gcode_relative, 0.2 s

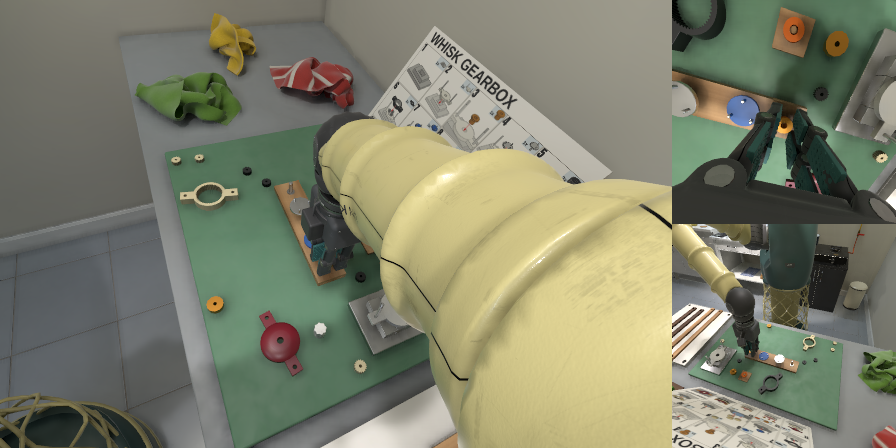R 741 -191 877, 0 0 -100, -36 -93 -1, 17. Base. Camera 498 -362 1361, 49 35 -80, 70 -71 12

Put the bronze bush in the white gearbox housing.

G91 G1 X0.2 Y-5.6 Z15.9 A0.0 B0.0 C0.0 S12.0
